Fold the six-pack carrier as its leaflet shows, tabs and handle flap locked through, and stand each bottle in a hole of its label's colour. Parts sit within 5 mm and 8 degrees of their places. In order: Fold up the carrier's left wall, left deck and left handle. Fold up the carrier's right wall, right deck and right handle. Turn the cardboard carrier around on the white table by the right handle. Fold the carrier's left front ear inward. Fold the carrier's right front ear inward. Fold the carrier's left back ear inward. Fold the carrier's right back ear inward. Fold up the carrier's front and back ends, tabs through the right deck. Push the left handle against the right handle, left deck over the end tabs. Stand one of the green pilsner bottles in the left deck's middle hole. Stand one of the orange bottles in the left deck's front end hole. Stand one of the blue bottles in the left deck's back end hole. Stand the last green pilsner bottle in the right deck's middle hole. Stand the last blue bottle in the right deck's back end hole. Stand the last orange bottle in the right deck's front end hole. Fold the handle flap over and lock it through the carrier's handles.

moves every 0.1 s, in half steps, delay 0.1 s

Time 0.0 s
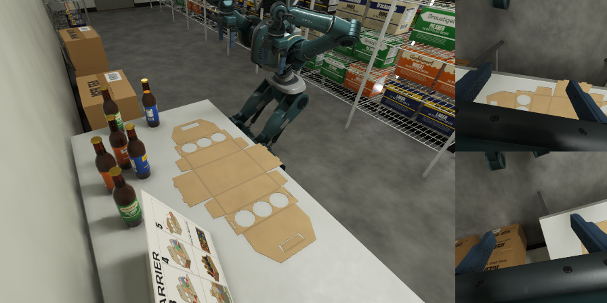C541 R495606583500600499545499411110e478566655 L544613516500600500545500411110e617575520

hold
R500496500 L500496500
R500486500e500486500 L500486500e500486500
R500474500e500472500 L500472500e500472500
R500462500e500462500 L500462500e500462500
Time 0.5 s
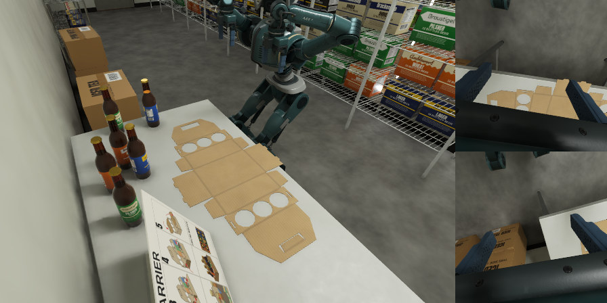C541 R495604582500600499545499411110e478565655 L544610516500600500545500411110e617574520

R500452500e502458499 L500452500e499456503
R500452500e502458499 L500452500e499456503
R500458500e500460500 L500458500e500460500
R500458500e500458500 L500458500e500458500
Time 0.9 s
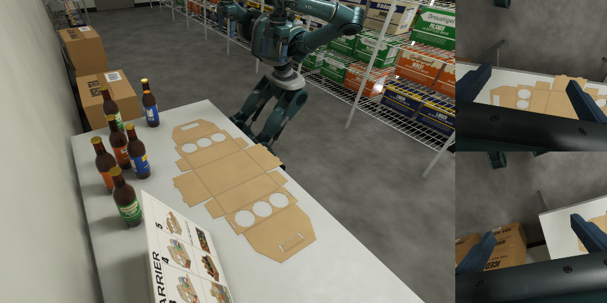C541 R495594583500600499545499411110e478556654 L544600516500600500545500411110e617565520

R500458500e500458500 L500460500e500458500
R500460500e500460500 L500460500e500460500
R500462500e500460500 L500462500e500462500
R500462500e500462500 L500462500e500462500
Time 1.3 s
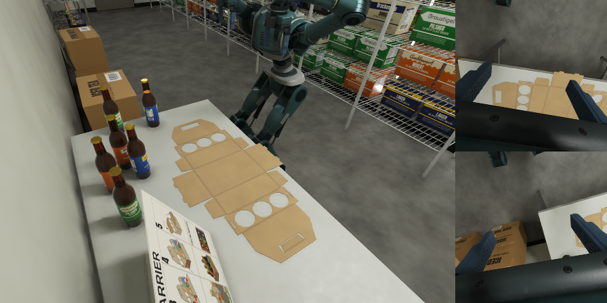C541 R495585583500600499545499411110e478547654 L544591516500600500545500411110e617556520

R500462500e500462500 L500462500e500462500
R500462500e500462500 L500462500e500462500
R500464500e500462500 L500464500e500462500
R500464500e498462501 L500464500e499462498
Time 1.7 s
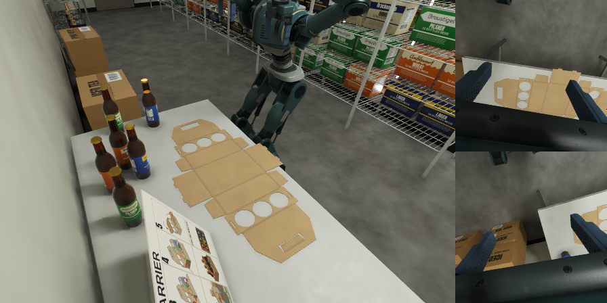C541 R495576583500600499545499411110e479538654 L544582516500600500545500411110e617547520

R500470500e496462502 L500470500e500466496
R500482500e496474502 L500484500e501476497
L500496500e502492499
hold
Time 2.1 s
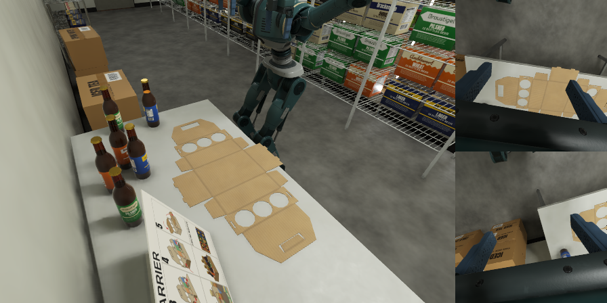C541 R495571583500600499545499411110e478531655 L544577517500600500545500411110e617540520

hold
hold
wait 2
B500502500
B501504500
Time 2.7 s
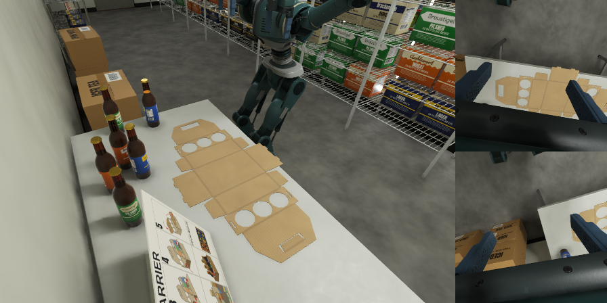C541 R495571583500600499545499411110e478531655 L544577516500600500545500411110e617540520

B502506500
B502508501
B502510501
B502512501
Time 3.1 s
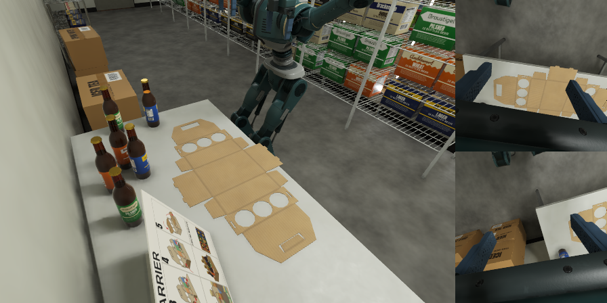C541 R496571579500600499545499411110e478531652 L545577513500600500545499411110e618540517

B503514500
B504516501
B504518501
B504519501
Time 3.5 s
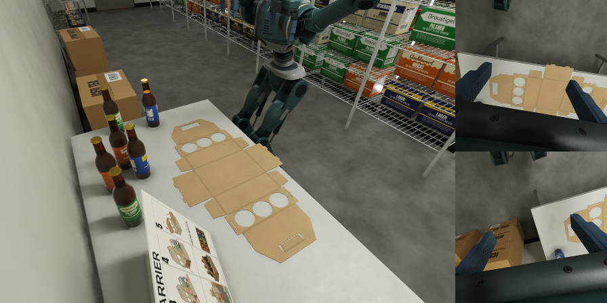C541 R498571573500600499545499411110e480531646 L547577507500600500545499411110e620540511

B505521501
B505523501
B506525501
B506526502
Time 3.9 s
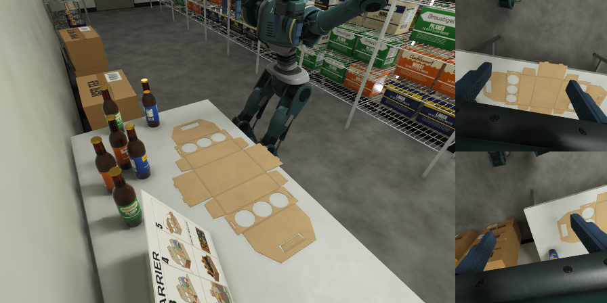C541 R500571563500600499546499411110e482531636 L550577497500600500546500411110e623540502

B506528502
B506529502
B507531501
B508532502
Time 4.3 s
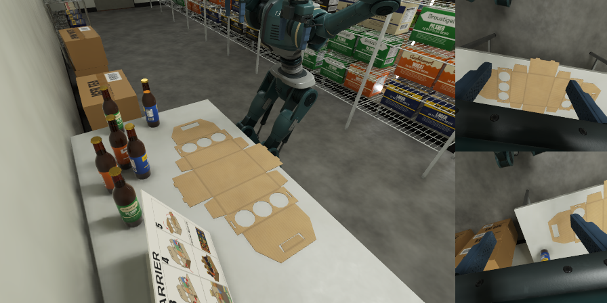C541 R504571550500600499546499411110e485531624 L554577485500600500546500411110e626540490

B508533502
B507534502
B507535502
B508536502
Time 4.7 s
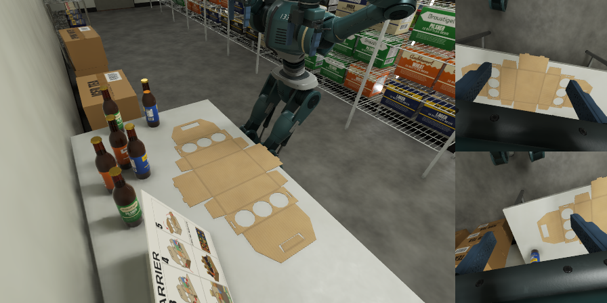C541 R508571535500600499547499412110e489531609 L559577470500600500547500412110e631540476

B509537502
B509538502
B509539502
B508539502
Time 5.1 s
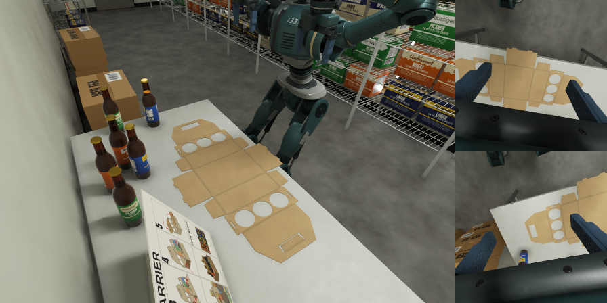C541 R513571518500600499547499412110e493531592 L564577453500600500547500412110e636540460

B508539502
B509540502
B509540502
B509540502
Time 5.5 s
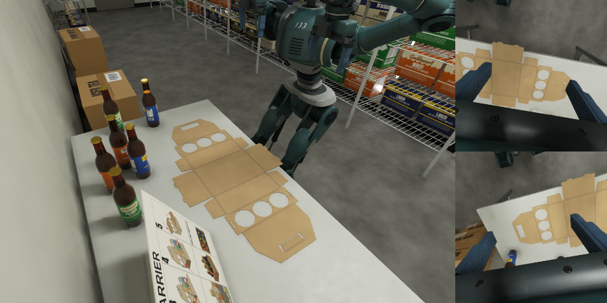C541 R518571500500600499548499412110e498531574 L569577436500600500548500412110e641540443

B509540502
B509540502
B509540503
B509539503
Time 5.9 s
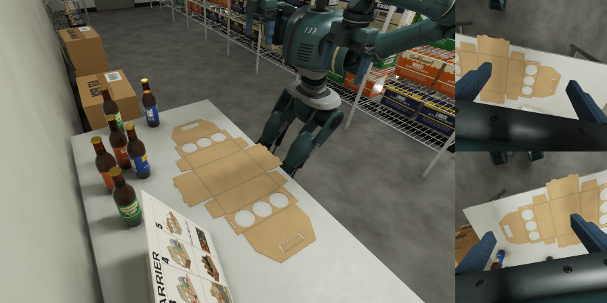C541 R524571482500600499548499412110e503531556 L575577418500600500548500412110e647540426

B509539502
B508538502
B508537502
B508537502
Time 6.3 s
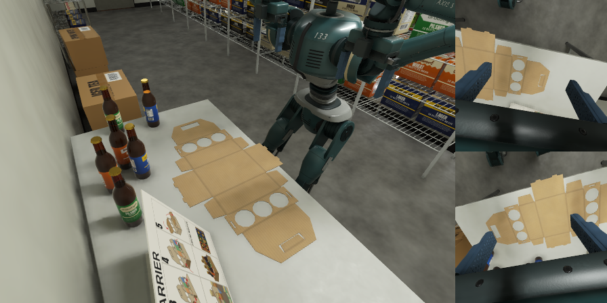C541 R529571465500600499549499413110e508531538 L581577401500600500549500413110e653540410

B508536502
B508535502
B508534502
B508533502
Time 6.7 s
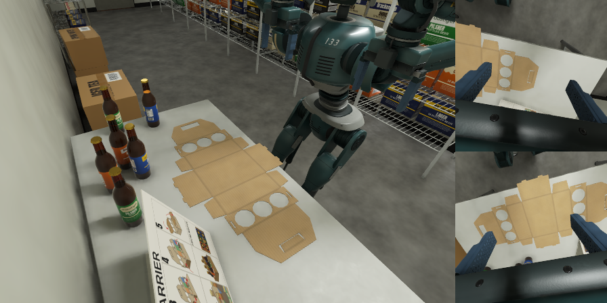C541 R534571449500600499550499413110e513531522 L587577385500600500550500413110e659540394

B507532502
B506530501
B506528501
B506527501
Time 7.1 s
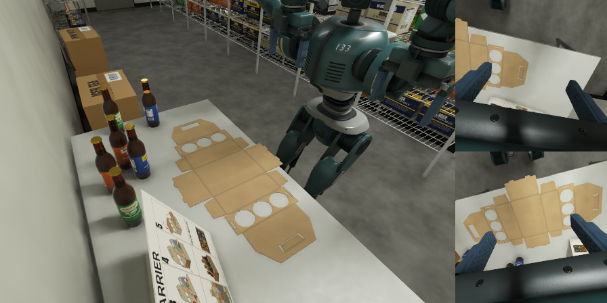C541 R539571435500600499550499413110e517531508 L591577372500600500550500413110e663540381

B506526502
B506525502
B505523501
B505521501
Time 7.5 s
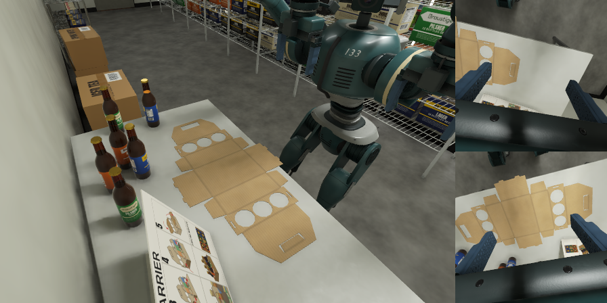C541 R542571423500600499550499414110e520531496 L595577361500600500550500414110e668540369

B504519501
B504517501
B503515501
B503513501
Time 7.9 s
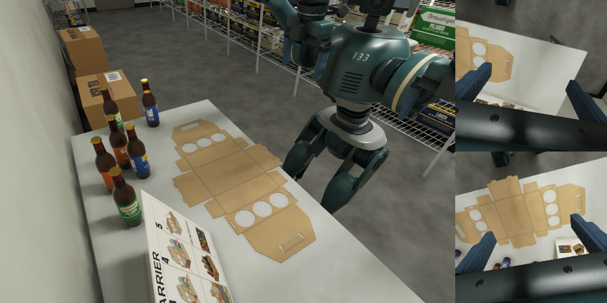C541 R545571415500600499551499414110e523531487 L598577353500600500551500414110e671540361

B503511500
B502509500
B502508501
B501506501
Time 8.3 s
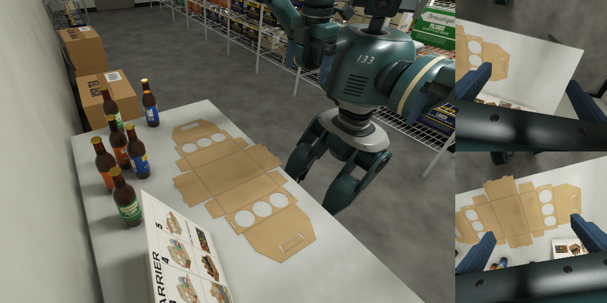C541 R546571411500600499551499414110e525531482 L600577348500600500551500414110e672540356

hold
hold
hold
hold
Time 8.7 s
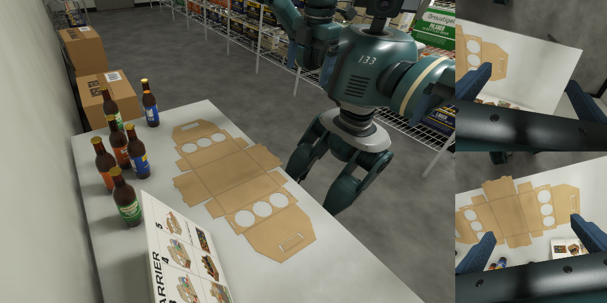C541 R547571410500600499551499414110e525531480 L600577347500600500551500414110e673540355

hold
hold
L499500498
L499502494499498503500
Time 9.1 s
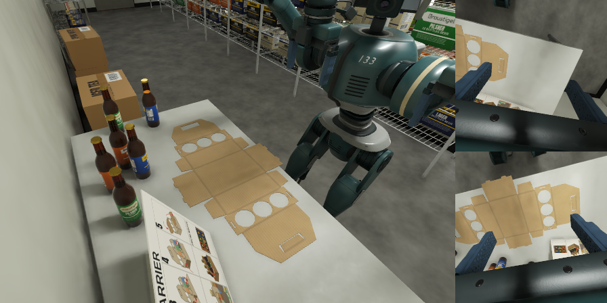C541 R547571410500600499551499414110e525531481 L600577347500600500551500414110e673540355

L499504487496496506500
L498506479492492508500e510506502
L495508474491490510500e513504505
L495510467490490513500e515510505
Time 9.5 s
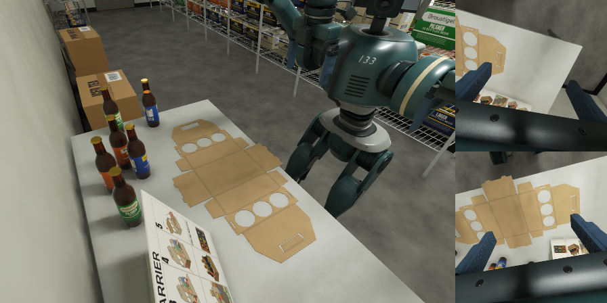C541 R547571410500600499551499414110e525531480 L600578344496600496555499416110e674541355

L494512459489488515500e518518501
L493514453487486516500e520520500
L493514449484486518500e522522501
L492512445483486520500e525526502
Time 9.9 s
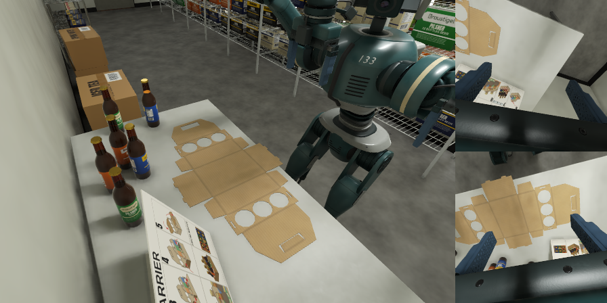C541 R547571410500600499551499414110e525531481 L598581334485598486562499422110e678545355

L492512440482486523500e524532501
L491512439480486524500e524534501
L487512438479488526500
L482510438477490527500
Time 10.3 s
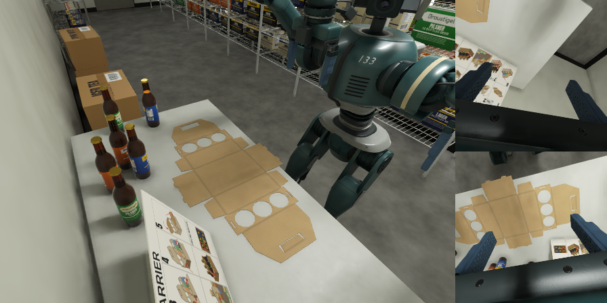C541 R547571410500600499551499414110e525531481 L596584321470591470570500429110e683551355

L479508440475492528500e518540497
L474506444475496528500e514546492
L468502451476500530500e512546493
L462498457474504531500e508544492
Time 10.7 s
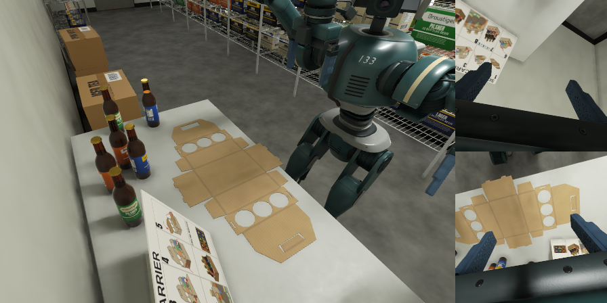C541 R547571410500600499551499414110e525531481 L591585308453575454573503431110e687560354

L454494468471506530500e504544490
L445486478469512530500e496544486
L434478487468518531500e490544482
L422466496462524534500e484542478
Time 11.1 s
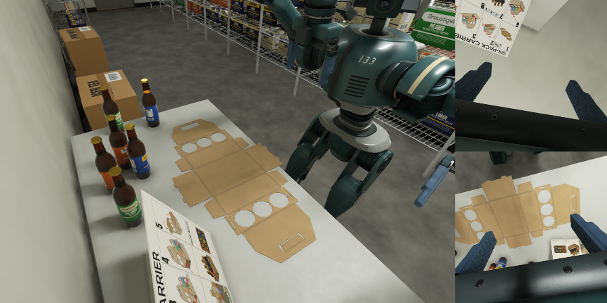C541 R547571410500600499551499414110e525531481 L579583302434550445566504425110e687570352

L412450507453532533500e476538473
L405438523443538531500e470532469
L405436538435544526500e460524467
L409442556431548521500e458516468
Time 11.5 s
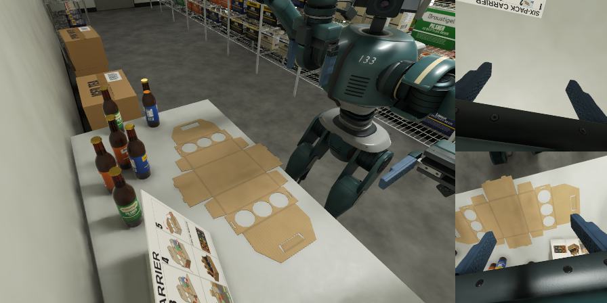C541 R547571410500600499551499414110e525530480 L559572306412512454544486411110e682579346

L417454570428548515500e453510470
L424470587426550510500e451506471
L434494595426550505500e450504474
Re498500501 L445512601426552501500e451496477
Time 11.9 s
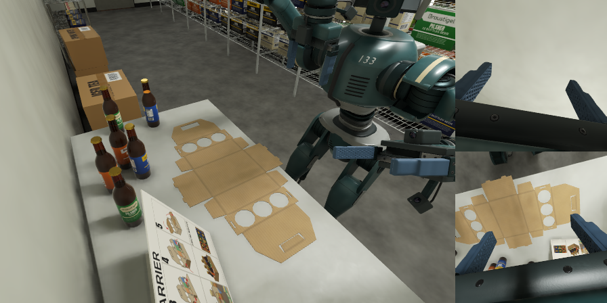C541 R547571410500600499551499414110e525531480 L541564324401487493514442420110e671581339

L455536604428552494500e451490482
Re500502500 L466556604424554489500e451482482
L479578589430552484500e455478486
L495588574434550482500
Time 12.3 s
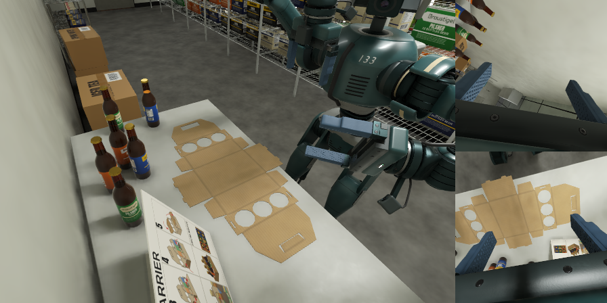C541 R547571410500600499551499414110e525530480 L533573346407500537486408463110e660579335

L506594556439548478500
L516598539442544475500e465478493
L524594520445540473500e465474495
L530586505451536473500e466472497
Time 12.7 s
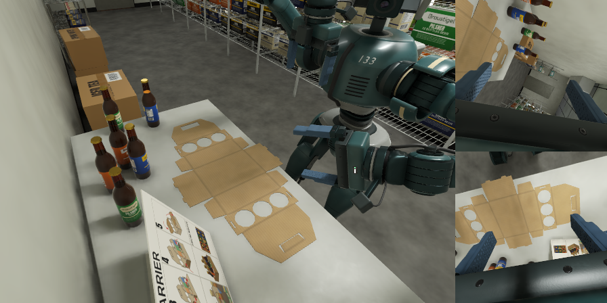C541 R547571410500600499551499414110e525531480 L536594356428536559466407516110e652575333

L535580491455532471500
L538568482460528472500
L537558475463524474500
L535548474468520477500
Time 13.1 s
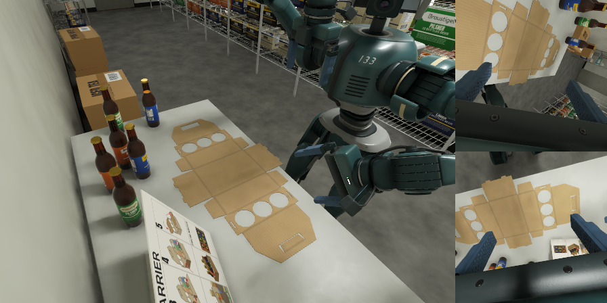C541 R547571410500600499551499414110e525531480 L544611353453569555457427554110e645570332

L530536474474516479500e481480502
L527526476480514483500e484478503
L522518480484510487500
L515512485489506489500
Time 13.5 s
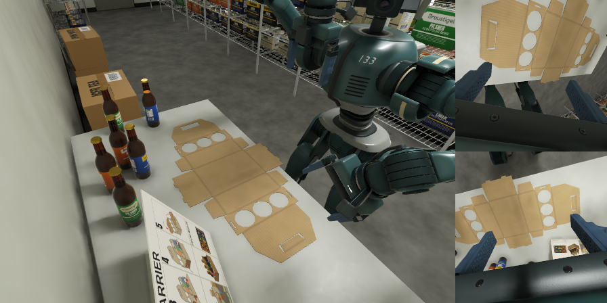C541 R547571410500600499551499414110e525531480 L551618347470584546456445571110e642566332

L509506492495504493500
L503502497
hold
hold
R501546493500522500493 L500532500498500501487
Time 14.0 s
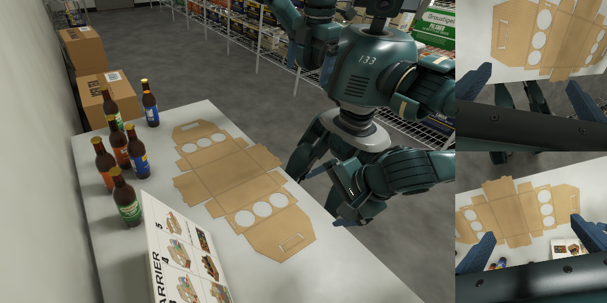C541 R547571410500600499551499414110e525531480 L552620346474586543456450574110e641565333

R503594486500544500485 L500564500497500499475
R504610483500550500500e490518487 L499576498
R505610485500550500493e495516483 L499574498500498500473
R505608485500550500500e496520476 L499572498
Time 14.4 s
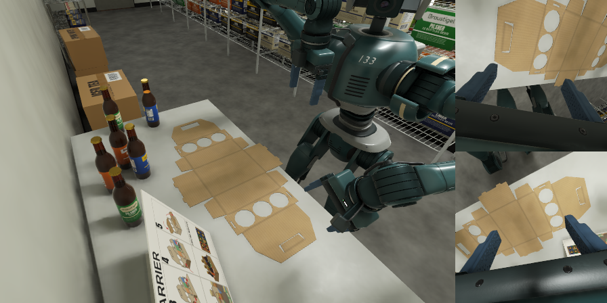C541 R547587407500600500527500404095e523534478 L552631346475587543456450575090e640568332

R505608485500550500492e498522470 L499574498500500500479e490530496
R504606483500550500500e499524468 L499574498e490532496
R504606483500550500493e502528464 L500566500498500501500
R505606485500550500500e505530461 L500540500
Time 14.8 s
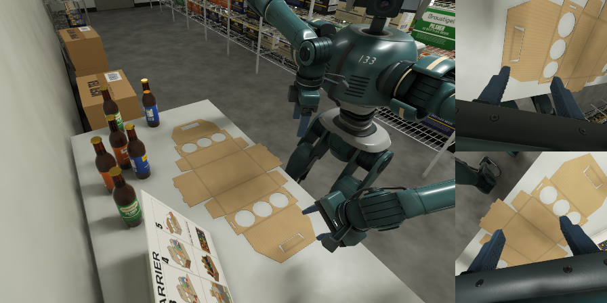C541 R548612404500600500489500401081e523539472 L552647346475587543455450574060e637575331

R505606485500550500493e508532457
R504608483498550501500
R504608483498550501493 L502500499
R503606486500550500500
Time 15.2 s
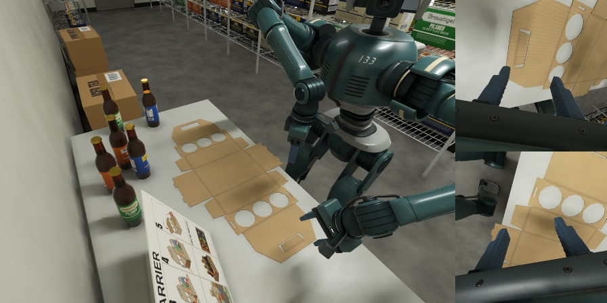C541 R549636400500600500452500412067e525546462 L552652346474587542456450575060e636576331

R504606483500550500492e501568461 L500500500
R504606483498550501500e489592468
R505600485498546501500e486598478
R502560490498528501500e493564488
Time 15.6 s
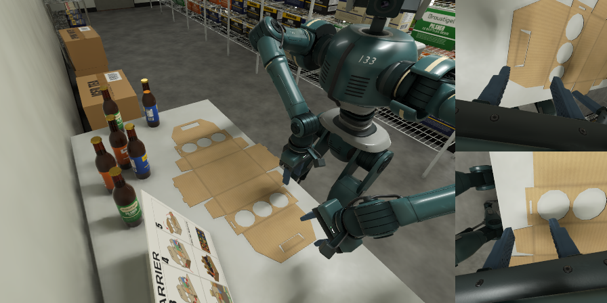C541 R550660397500600501422501437052e525562453 L552652346474587542456450575060e636576331

R501520497
R500498500500502500500
R500498500
hold
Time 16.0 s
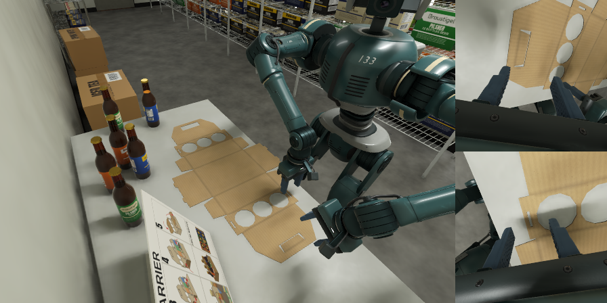C541 R550668396500600500415500448052e524570451 L552652346474587542456450575060e636576331

R500504500500500500494
R499528503e491532504
R499550503e485562506
R499546503e491552504
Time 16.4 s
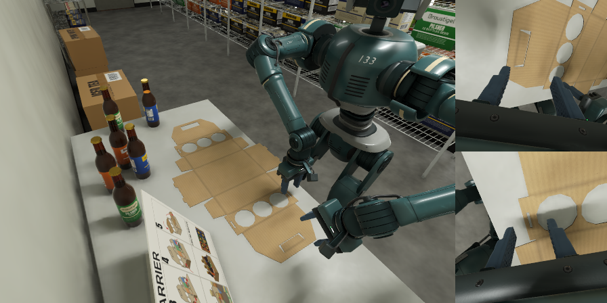C541 R550670396500600500415500448046e523573452 L552652346474587542456450575060e636576331

R500526500e496532502
R500510500
R500504500
R500504500500498500500
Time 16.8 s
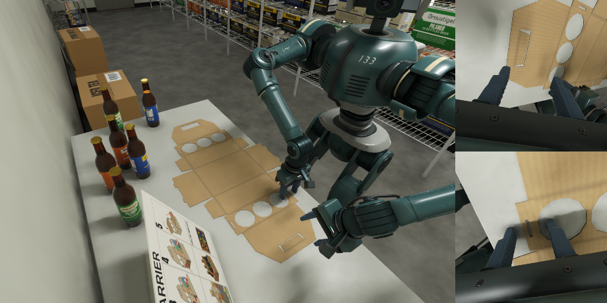C541 R550677396500600500415500448046e521582452 L552652346474587542456450575060e636576331

hold
hold
hold
R500502500500500500460
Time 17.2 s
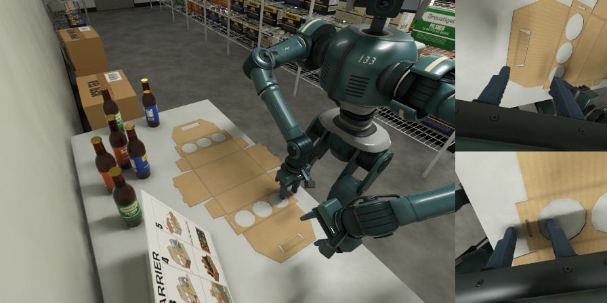C541 R550677396500600500415500447046e521581452 L552652346474587542456450575060e636576331

R500502500500500500460
R500502500502500499461
hold
R503502501
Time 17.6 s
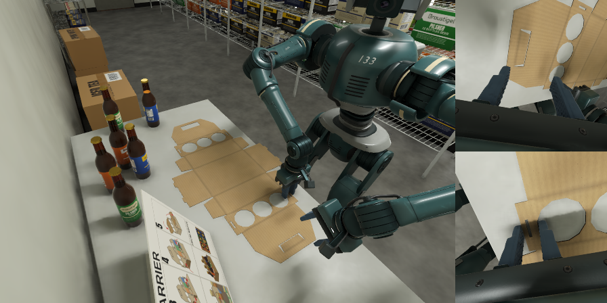C541 R550677396500600500415500448022e521581452 L552652346474587542456450575060e636576331

hold
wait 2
R497502499
R485498491
R470494480499500498500
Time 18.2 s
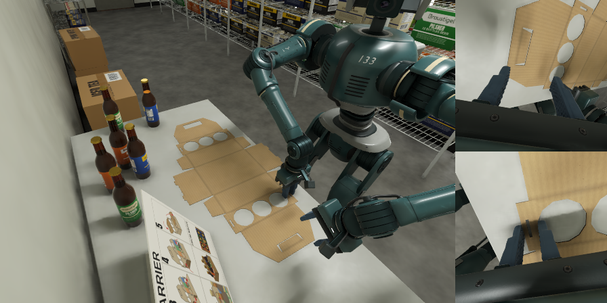C541 R550677396500600500415500448022e522581452 L552652346474587542456450575060e636576331

R460494472494502496500
R460496472489502494500
R475492482483500490500
R491484495477500486500
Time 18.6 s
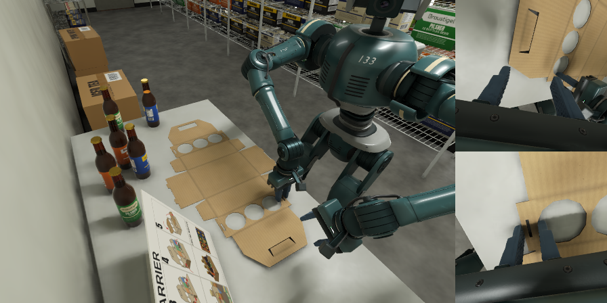C541 R542676391502600496414500448022e520584454 L552652346474587542456450575060e636576331

R498482501474500485500
R499482503473500483500
R499482503473500483500
R499482503476500484500
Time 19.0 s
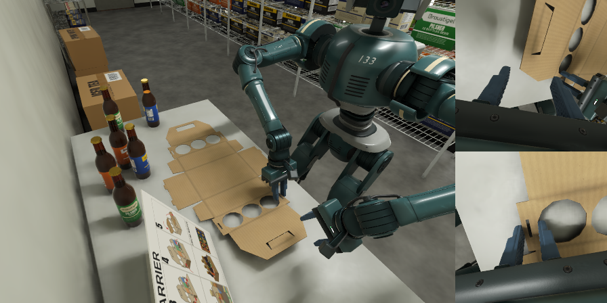C541 R541672390513597478415499448022e512583465 L552652346474587542456450575060e636576331

R499488503485502489500
R500496500
hold
hold
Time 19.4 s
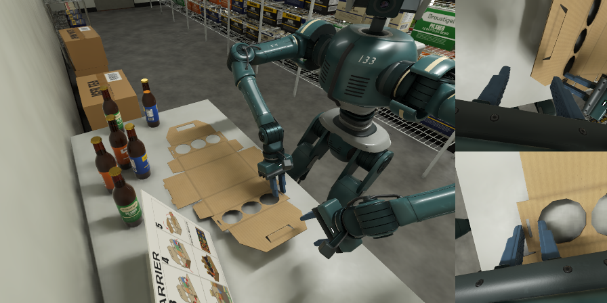C541 R541669391520592466414500448022e508584472 L552652346474587542456450575060e636576331

hold
hold
L495524504505504502500
L489546511511506506497
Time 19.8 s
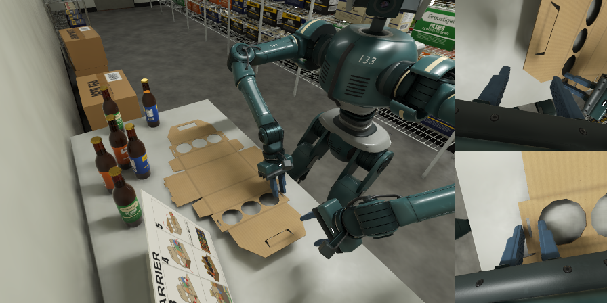C541 R541669390520592467414500449021e508584472 L552652346474587542456450575060e636576331

L486548519517506510500
L482538525518506512490
L481518532520504511500
L479496537521500513486
